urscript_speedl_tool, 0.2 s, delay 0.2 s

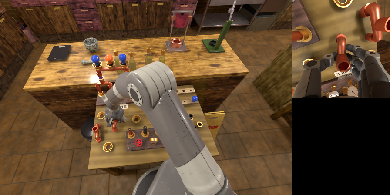R -206 838 391, -12 99 3, -96 -12 24, 19, tips 0 -22 175, 30 21 178, 0 21 178, -30 20 178. Base. Head 32 55. Camera 921, 0 82 57, 100 0 0

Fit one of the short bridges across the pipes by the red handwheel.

speedl(in_tool([0.009, -0.055, -0.206, -0.01, -0.12, 0.97]), a=5)
rq_move(247)
set_thumb([0.000, 0.000, 0.000])
set_index([0.000, 0.000, 0.000])
set_middle([0.000, 0.000, 0.000])
set_ring([0.000, 0.000, 0.000])
set_base([0.000, 0.000, 0.00])
set_head([0.00, 0.00])
